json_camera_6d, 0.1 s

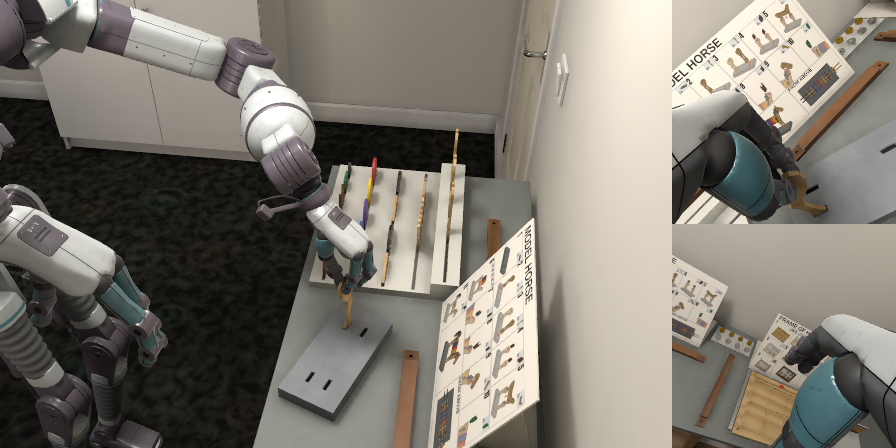R -269 116 825, 2 76 65, 95 18 -24, 119, tips 21 -14 152, 30 130 154, 6 130 155. L 18 110 1417, 3 77 64, -88 -28 39, 0, tips 21 -47 152, 33 -66 154, 8 -67 153. Base. Camera 1152, -2 -76 -65
{"right": {"position": [-0.269, 0.116, 0.825], "rotation": [0.301, -0.626, 0.719, 0.953, 0.180, -0.242], "gripper": 0.119, "thumb": [0.021, -0.014, 0.152], "index": [0.030, 0.130, 0.154], "middle": [0.006, 0.130, 0.155]}, "left": {"position": [0.018, 0.110, 1.417], "rotation": [-0.478, 0.576, -0.664, -0.878, -0.284, 0.386], "gripper": 0.000, "thumb": [0.021, -0.047, 0.152], "index": [0.033, -0.066, 0.154], "middle": [0.008, -0.067, 0.153]}, "base": [0.000, 0.000, 0.000]}

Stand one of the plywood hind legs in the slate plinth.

{"right": {"position": [-0.269, 0.116, 0.825], "rotation": [0.301, -0.626, 0.719, 0.953, 0.180, -0.242], "gripper": 0.119, "thumb": [0.021, -0.014, 0.152], "index": [0.030, 0.130, 0.154], "middle": [0.006, 0.130, 0.155]}, "left": {"position": [0.018, 0.112, 1.419], "rotation": [-0.477, 0.576, -0.664, -0.878, -0.283, 0.386], "gripper": 0.000, "thumb": [0.025, -0.073, 0.141], "index": [0.030, -0.052, 0.148], "middle": [0.008, -0.055, 0.147]}, "base": [0.000, 0.000, 0.000]}
